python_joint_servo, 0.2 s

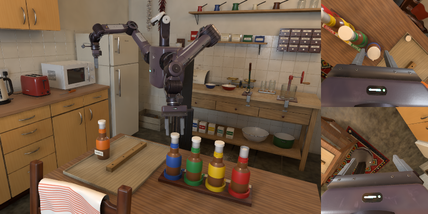R joints -26 143 29 92 -79 45 123, 488 -337 424, 0 0 -100, 0 -100 0, 110. L joints 31 131 -65 116 -48 0 -11, 229 643 238, 7 35 -94, 98 -19 0, 57. Torso joints 775. Base. Camera 613 1503 646, -33 -90 -29, -94 33 3
right.servo_j([-0.448, 2.488, 0.513, 1.612, -1.372, 0.790, 2.144])
right.gripper.move(0.110)
left.servo_j([0.546, 2.290, -1.136, 2.017, -0.845, 0.001, -0.184])
left.gripper.move(0.057)
torso.move(0.775)
base.move(0.000, 0.000, 0.000)

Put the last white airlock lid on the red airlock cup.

left.servo_j([0.539, 2.304, -1.069, 2.023, -0.897, 0.032, -0.164])
